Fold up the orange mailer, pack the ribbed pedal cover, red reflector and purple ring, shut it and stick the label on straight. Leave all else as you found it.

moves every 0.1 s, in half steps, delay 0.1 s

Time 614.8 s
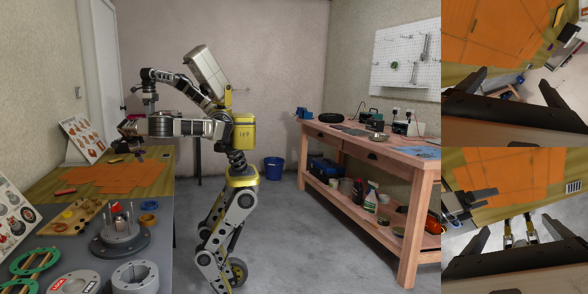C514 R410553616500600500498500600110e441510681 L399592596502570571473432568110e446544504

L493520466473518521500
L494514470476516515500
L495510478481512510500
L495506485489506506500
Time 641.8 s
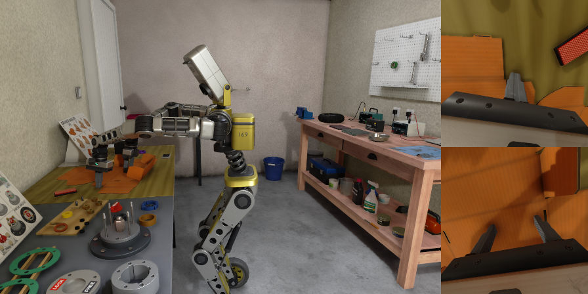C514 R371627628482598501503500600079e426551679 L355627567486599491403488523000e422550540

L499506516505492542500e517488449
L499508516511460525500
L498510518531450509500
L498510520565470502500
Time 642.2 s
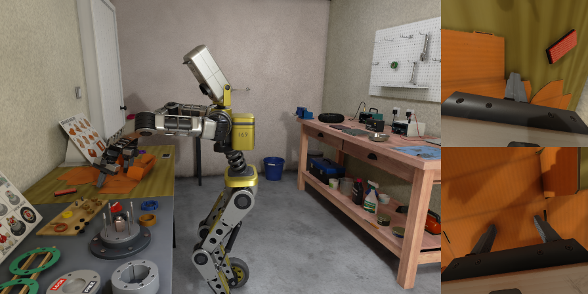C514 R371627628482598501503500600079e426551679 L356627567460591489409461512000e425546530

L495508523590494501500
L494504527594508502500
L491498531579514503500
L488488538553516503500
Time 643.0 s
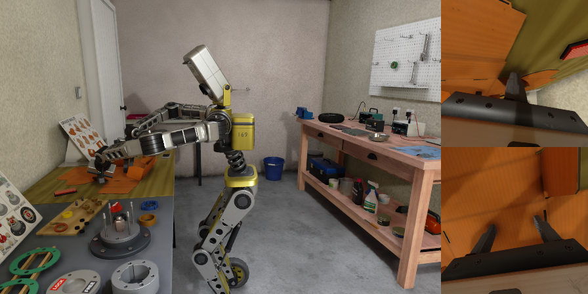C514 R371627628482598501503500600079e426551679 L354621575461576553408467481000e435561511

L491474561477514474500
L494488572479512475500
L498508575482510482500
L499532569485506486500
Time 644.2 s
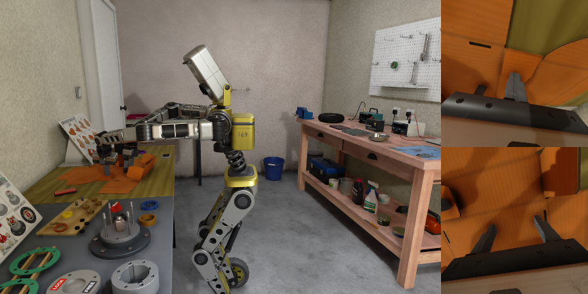C514 R371627628482598501503500600079e426551679 L353622600488594531401487499000e421558547

L496494464472504496540
L498502463472502496540
L498508463472498496540
L497508469477498495529
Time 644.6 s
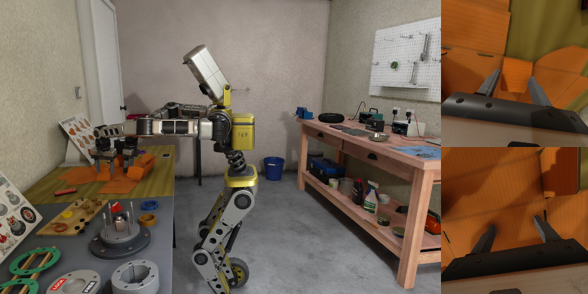C514 R371627628482598501503500600079e426551679 L354619593490599513401490503076e420554551

L497508477482498496500
L496508489
hold
hold
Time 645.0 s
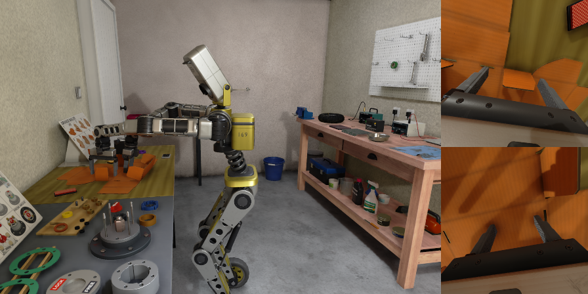C514 R371627628482598501503500600079e426551679 L354619588492600501400492503105e420553554

hold
hold
hold
L494510501
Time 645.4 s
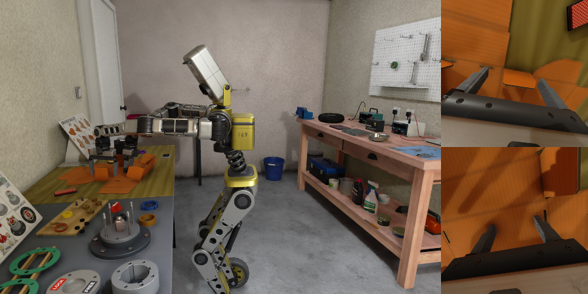C514 R371627628482598501503500600079e426551679 L354619588492600501400492503105e420554554

hold
hold
hold
L509502498499500494500
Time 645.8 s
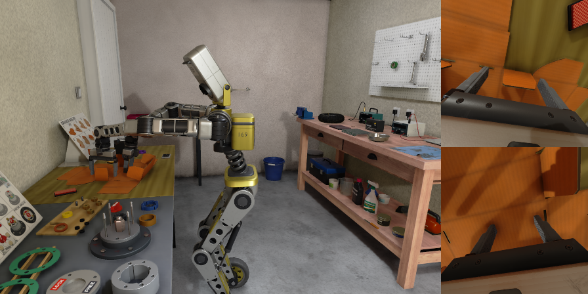C514 R371627628482598501503500600079e426551679 L354620588492600501400492503105e420554554

L521496496498500489500
L521492496
L516488500499502496500
L523482499500500492500e501476484
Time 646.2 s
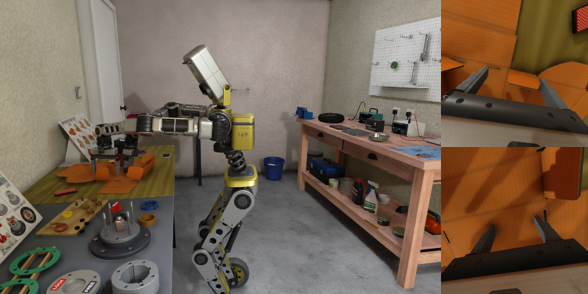C514 R371627628482598501503500600079e426551679 L358618587496600500400496503105e421552551

L533476501499500487500e505470485
L543476499499500485500
L553480499500502482500
L562488497500500482500
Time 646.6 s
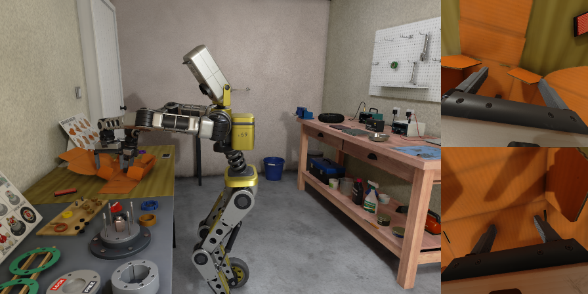C514 R371627628482598501503500600079e426551679 L365610587500600500400500503106e421545547

L564500498498500483500
L560512497498500483500
L554522497
L542530495
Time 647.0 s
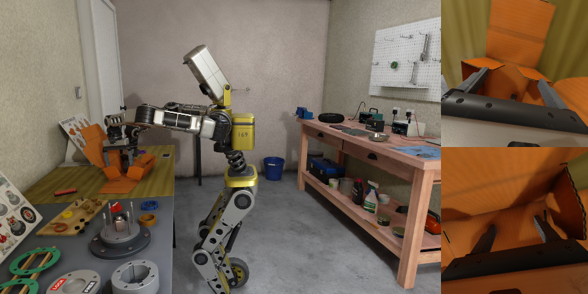C514 R371627628482598501503500600079e426551679 L377607587507600499400507503105e424541540

L528534494
L515536495
L507540495499500494491
L501542496
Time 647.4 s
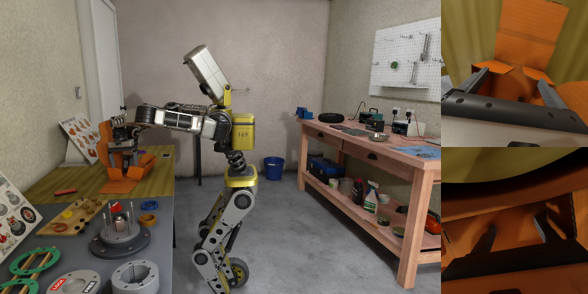C514 R371627628481598501503500600079e426551679 L382609587507600500400507504102e425540535

L497542495499500496492
L495544497
L493544496498500500492
L491546496
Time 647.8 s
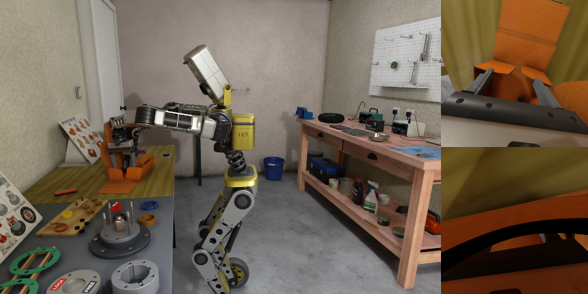C514 R371627628481598501503500600079e426551678 L381610587508600500400508503076e425541535

L493546496500500502493
L491548496499500504500
L493548496500500502500
hold
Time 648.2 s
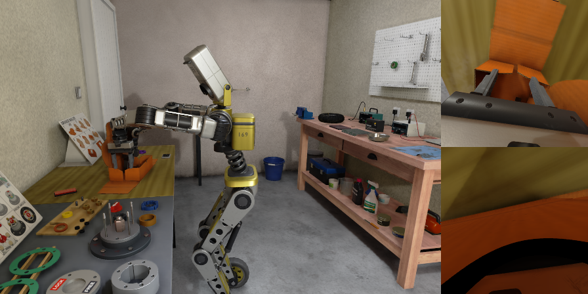C514 R371627628481598501503500600079e426551678 L380610587502600500400502503067e425541535

hold
R508500508489502494500 L495548497497500493496
R515448516473504494460 L493548496
R512400521462508496460 L493544496
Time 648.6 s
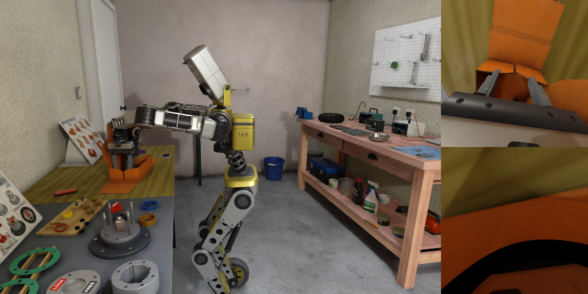C514 R373625629483599496503505600080e427551681 L380611587501600500400501503061e425541534

R510386527460510495460
R508424557464516488460
R507466592467522481500
R504498611470528477500e551520583
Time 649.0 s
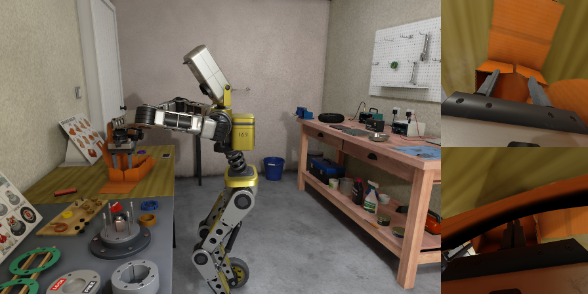C514 R377605639486595470514531594000e435546701 L380611587501600500400501503061e425540535

R503514617472528478500e552524573
R499534615476526478500
R496550610480524479500
R495562605484522478500
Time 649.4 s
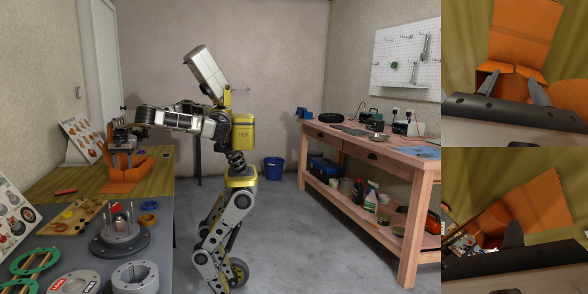C514 R378608663493589454537545581000e445551717 L380611587501600500400501503061e425540535

R493568605486520479500
R494570603486520481500
R495566595485520482500
R495546558490512490500
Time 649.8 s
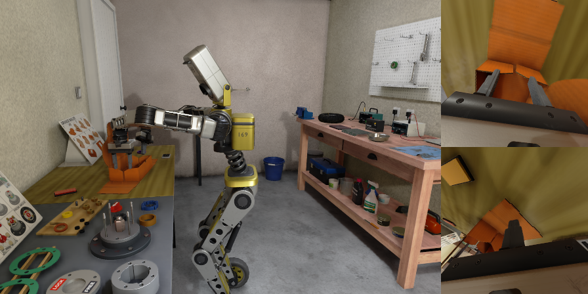C514 R378621685498583445555547569000e449560720 L380611587501600500400501503061e425540535

R494526519497504495500
hold
hold
R494506501 L493544496499502494500
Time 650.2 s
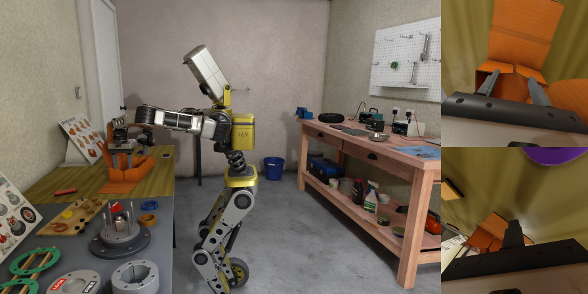C514 R378625690498582442559547565000e448564719 L379611587501600500400501503061e425540535

hold
L493544494
R494506499 L492544490
R493508496500502498500 L493544484
L493544478
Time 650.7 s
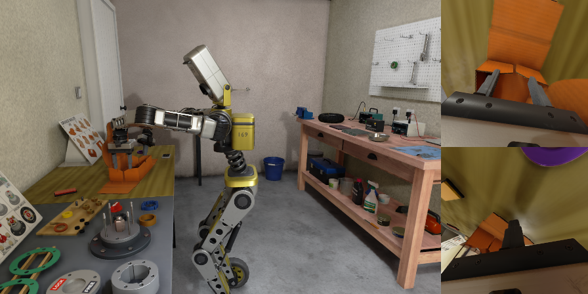C514 R378625690498582443559547565000e448564719 L379611586501600500400501503061e425540534

R493506492 L493544476
R495506485
R495504476
R494504472
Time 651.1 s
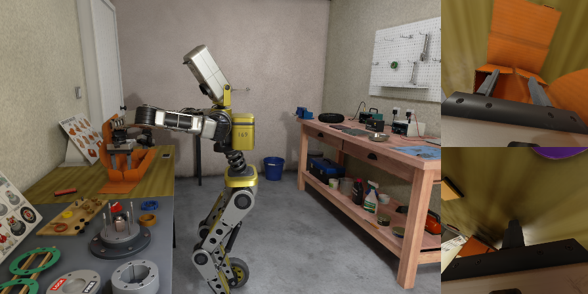C514 R378626688498582443560547565000e448564719 L379611584501600500400501503062e426540532

R493500468
R493492468491496502500 L495542503
R492480470482490508500e502498500 L495542511
R492472470484484519500 L496542518
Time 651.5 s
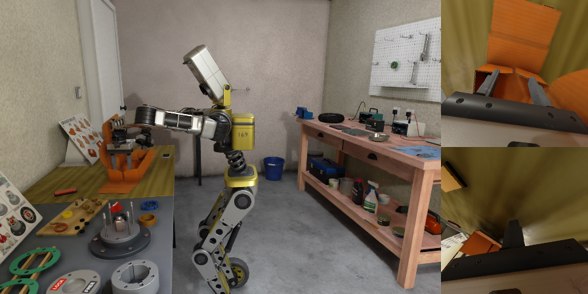C514 R378623681498580439558551564000e448564719 L379611584501600500400501503061e426540532

R492462463491480531500 L494544517
R494454460507478541500
R493448459523476546500 L495544505
R491448457535478545500
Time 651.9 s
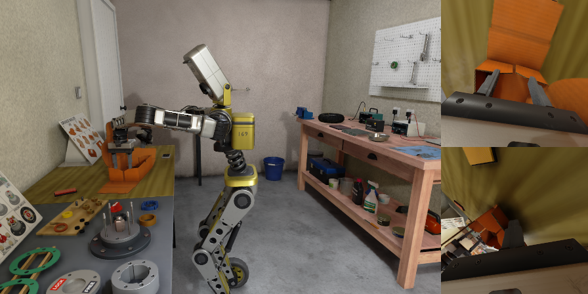C514 R377614674487577438533562571000e452562723 L379611587500600499400500503061e425540535

R492446451545482545500
R492448441550486542500
R492454433553490536500
R490466424551494528500e457438454
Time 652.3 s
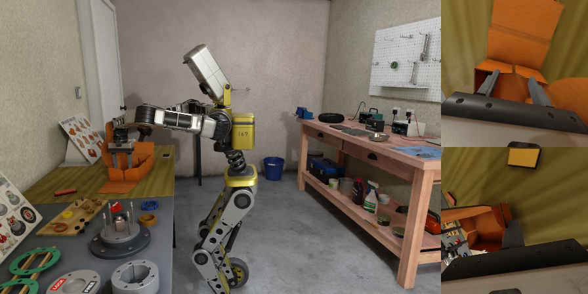C514 R377601663466587463505541591000e454551725 L379611587500600499400500502061e425540535

R491478420547498520500e445440435
R491492418538500514500
R492504423528500510524
R489516455
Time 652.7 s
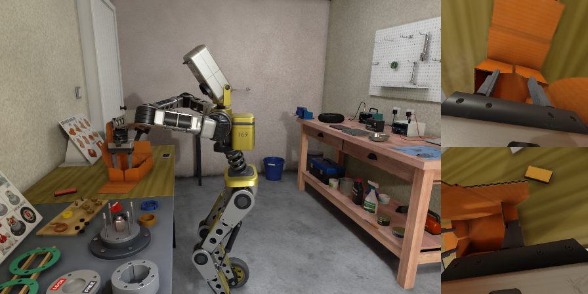C514 R376596647453588491500510599000e444539712 L379611587500600499400501502061e425540535

R487522487498498502540
R487536503490496500536
R489550502490494498526
R492560500
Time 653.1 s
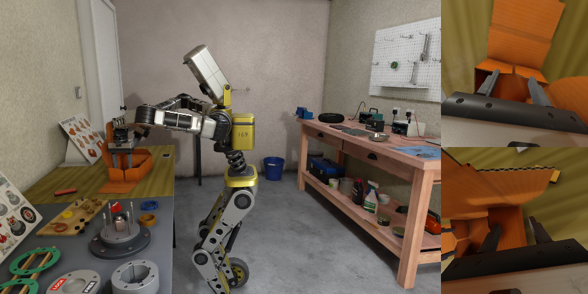C514 R375600644451587490498510599073e440540708 L379611588500600499400501503061e425540535

R493558496500500498496
R494554489507504497500
R494550482511506498485
R495546487515508497500
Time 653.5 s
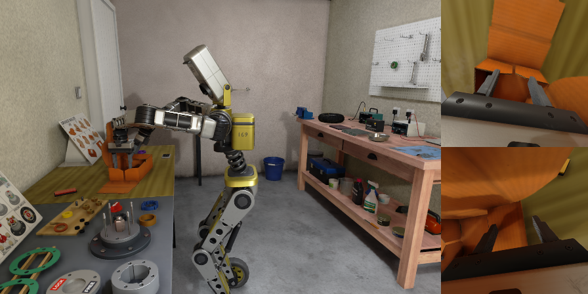C514 R375610641451587491499509600060e438545707 L379611588501600499400501503061e425540535

R498544500519510496487
R498540508526512495500
R499532516527514498487
R498522520525514497500
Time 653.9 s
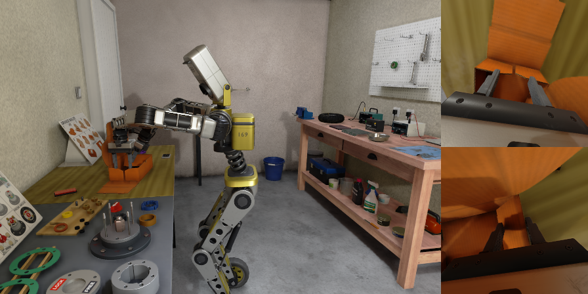C514 R375617642452587509507494600035e433547698 L379611588501600499400501503061e425540535

R497518516521512496490
R495512513509506498475
R494512511496498499500
R494512511486492497500
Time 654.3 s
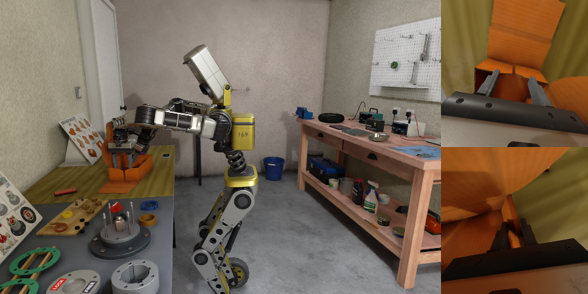C514 R376618644452586516511488599025e431546694 L379611588501600499400501503061e425540535

R492512507480486496500e522502542
R493512505487490495500 Le496514507
hold
hold
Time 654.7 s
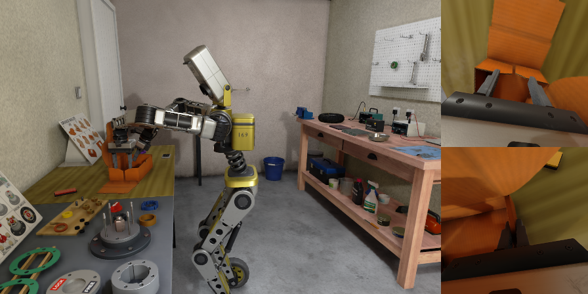C514 R376618644450587501504501600009e436547703 L379611588501600500400501503061e425540536

hold
R491522502500500498506
R492534500
R491550502500500498500
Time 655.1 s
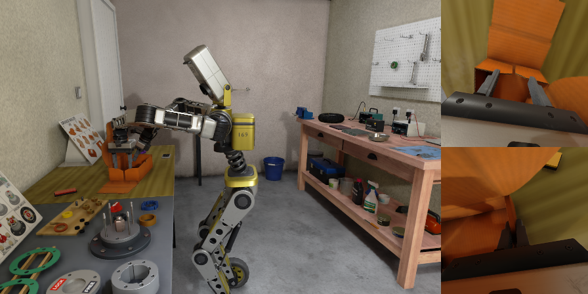C514 R376618644450586502504500600009e436546703 L379611588501600500400501503061e425540536

R491562502
R493552503
R492520500498498498496
R492500500
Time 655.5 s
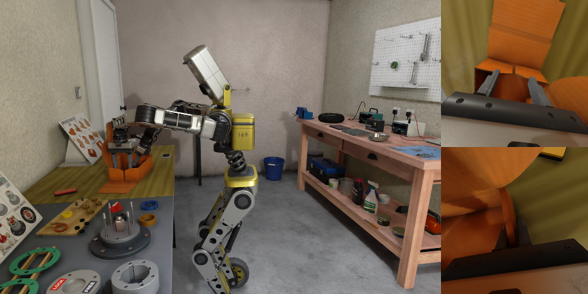C514 R376624645450587503504499600013e434550701 L379611588501600499400501503061e425540536

R492500500500500500497
hold
R494506501
R494514501
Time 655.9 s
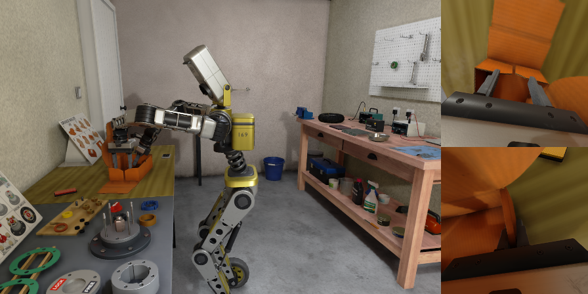C514 R375624645451587502504500600009e435550702 L379611588501600499400501503061e425540536

R494524501500500500497
R494532501500500500506
R494542501
R493546503
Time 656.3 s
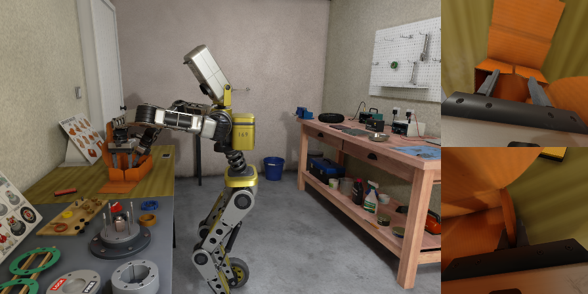C514 R375624645450587502504500600009e435550702 L379611588501600500400501503061e425540536

R495548503
hold
hold
R496536501501498496504 L497506487503508497500
R496526501 L496474472510516500460
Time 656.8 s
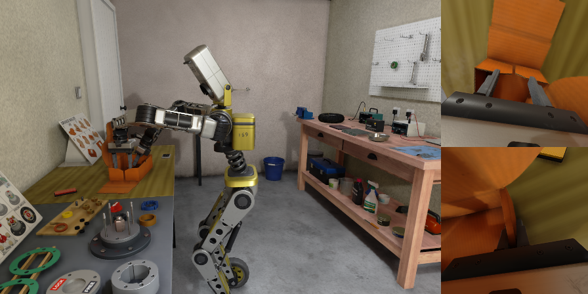C514 R375624644449586502504500600009e434551702 L379611588500600500400500503061e425540536

R496518501 L494470454520530502460
R496510501 L495484439528542504460
L493510429530548504470
R496510501 L490520424531548507500
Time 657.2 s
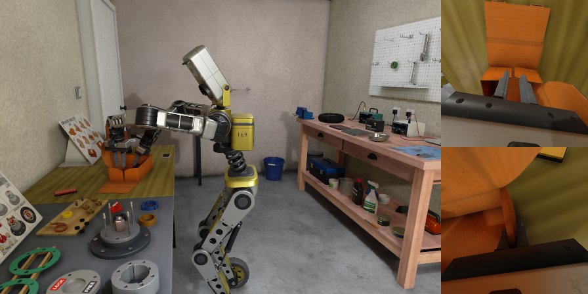C514 R375624645449586502504500600009e435550702 L379606579499599512403497523021e430540522

L487532421530548511500
L481544418531546515500
L477554417531546519500
L478556415531546519500
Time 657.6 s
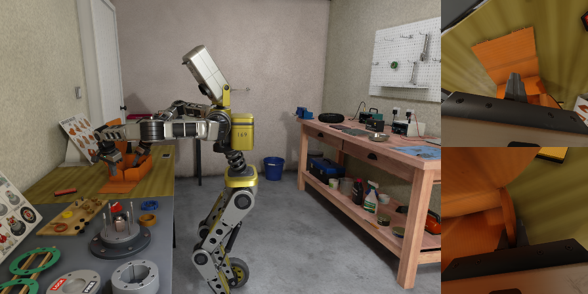C514 R375624645450586502503500600009e435550702 L376612562500594535417481552000e438551507

L480554416531544519500
L480550422529542519500
L488538450518528512500
L495520485
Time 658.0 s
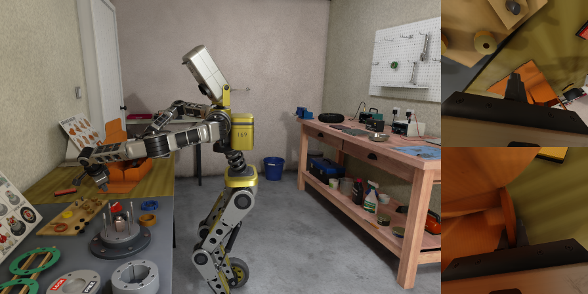C514 R375624645450586502503500600009e435550702 L372623544502583555441457568000e441563504

L498508500
hold
hold
hold
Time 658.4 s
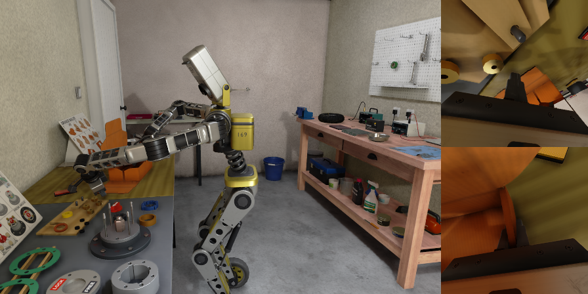C514 R375624645449586502503500600009e435550702 L372626542503582557445454569000e440565505

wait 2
L500500502
L502498500
L502498500
hold
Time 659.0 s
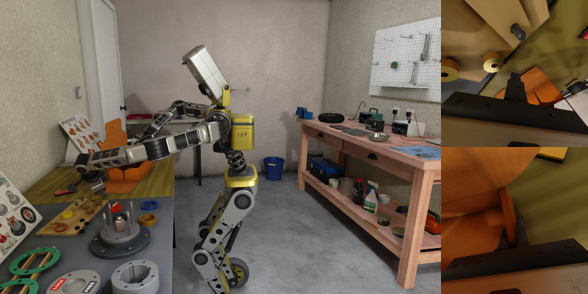C514 R375624645449586502503500600009e435550702 L372625542503582557445454569000e440565505

hold
hold
R500508502495502497500 L500504500500500502500
R500508502490502498500 L500504500502498502500
R500508502488500497500 L500504502
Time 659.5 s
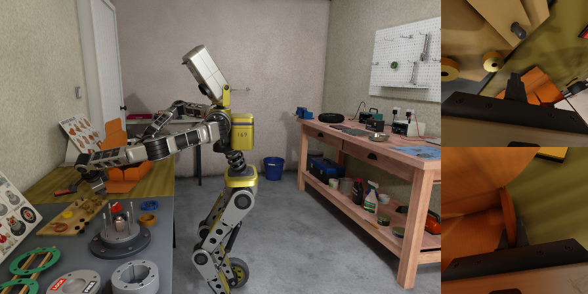C514 R375624645449586500504502600009e435550703 L372625542502582557445453569000e441565504

R500508502488500497500 L499502506
L499502514
L499502522
L500500529e495488503
